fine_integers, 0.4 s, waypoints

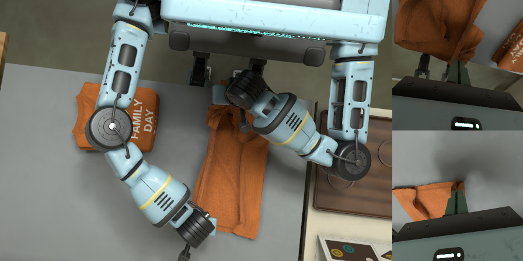R 612 -65 862, 5 -1 -100, 1 -100 1, 3. L 258 -21 939, -7 -17 -98, 12 -98 16, 3. Base. Camera 476 -81 2002, -11 -1 -99, -12 99 0
61167,-6496,86192,31340,172,710,280,25841,-2135,93854,29675,1763,-1166,298,0,0,0

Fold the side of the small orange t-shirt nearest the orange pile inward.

61246,-4532,85525,31033,-90,741,541,25821,2627,91988,29173,4756,-1886,551,10,-1,3
